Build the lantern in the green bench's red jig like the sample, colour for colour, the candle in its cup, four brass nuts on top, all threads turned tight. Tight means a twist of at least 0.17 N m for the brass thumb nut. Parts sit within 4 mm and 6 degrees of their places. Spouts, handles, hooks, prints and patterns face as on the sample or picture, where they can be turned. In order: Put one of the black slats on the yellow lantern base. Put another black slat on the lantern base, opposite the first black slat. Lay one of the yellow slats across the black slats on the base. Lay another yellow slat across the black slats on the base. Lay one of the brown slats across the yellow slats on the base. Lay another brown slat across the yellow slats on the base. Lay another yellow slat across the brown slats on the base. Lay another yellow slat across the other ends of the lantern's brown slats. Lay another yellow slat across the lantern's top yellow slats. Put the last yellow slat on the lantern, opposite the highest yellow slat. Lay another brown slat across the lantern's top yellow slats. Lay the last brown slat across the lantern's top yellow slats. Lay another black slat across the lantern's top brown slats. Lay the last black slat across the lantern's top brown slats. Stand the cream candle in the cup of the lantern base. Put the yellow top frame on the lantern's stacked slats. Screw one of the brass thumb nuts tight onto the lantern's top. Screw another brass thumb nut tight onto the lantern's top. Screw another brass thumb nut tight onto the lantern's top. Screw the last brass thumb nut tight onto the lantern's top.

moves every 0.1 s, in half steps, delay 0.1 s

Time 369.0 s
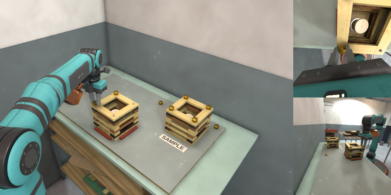C535 R445662463500600500591500459024

R501500498500568500500
R501500498500598500500
R501500498500612500500
R501500498500620500500
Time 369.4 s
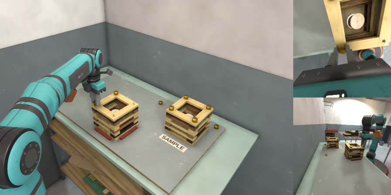C535 R445663463500600500572500431024

R501500498500622500500
R501500498500622500500
R501500498500622500500
R501500498500622500500
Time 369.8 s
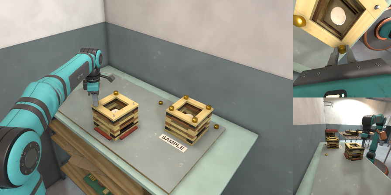C535 R445663463500600500504500400024

R501500498500622500500
R501498498500622500500
R501498498500622500500
R501498498500622500500
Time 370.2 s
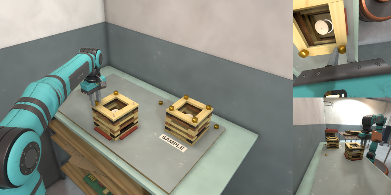C535 R445663463500600500426500432024

R501498498500622500500
R501498498500622500500
R501498498500622500500
R501498498500622500500
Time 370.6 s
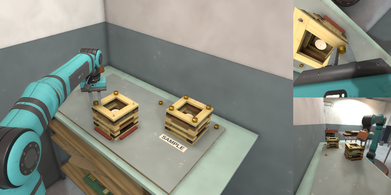C535 R445663463500600500400500503024

R501498498500622500500
R501498498500622500500
R501498498500624500500
R501498498500624500500
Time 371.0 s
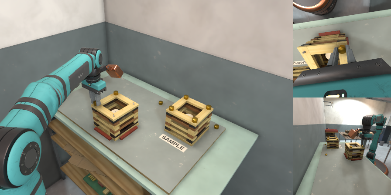C535 R445663463500600500424500565024

R501498498500622500500
R501498498500622500500
R501498498500622500500
R501498498500622500500
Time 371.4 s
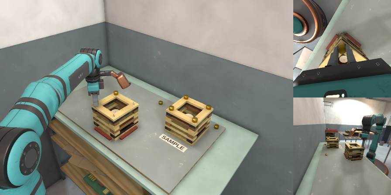C535 R445663463500600500491500600024

R501498498500616500500
R501498498500590500500
R501498498500558500510
R501498498500528500500
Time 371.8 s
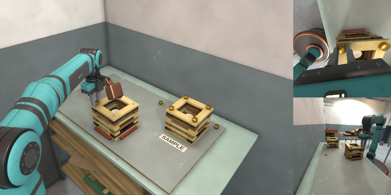C535 R445663463500600500559500581024

R501498496500506500500
R499498496500468500500
R499498496500432500500
R499496497500400500500
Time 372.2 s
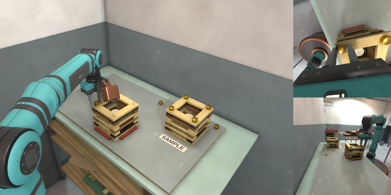C535 R445663463500600500564500577034

R501496498500382500500
R501496498500374500500
R501498498500372500500
R499498497502372501500
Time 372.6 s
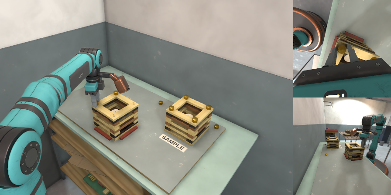C535 R445663464500600499500501600034

R499498496502372501500
R499498496502372501500
R501496496502372501500
R501496498500372500500
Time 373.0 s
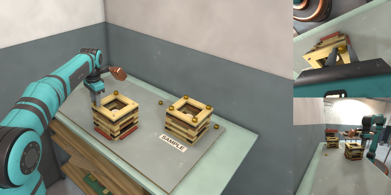C535 R445663463500600500427500568034

R501496498500372500500
R499498497500372500500
R499498497502372501500
R499498496501372503500
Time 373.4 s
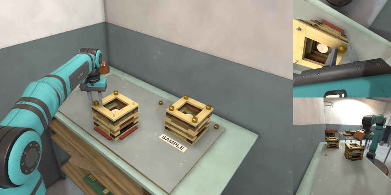C535 R445663464501600500401501483034

R501498496499372502500
R501498498500372500500
R501498498500372500500
R499496497500372500500
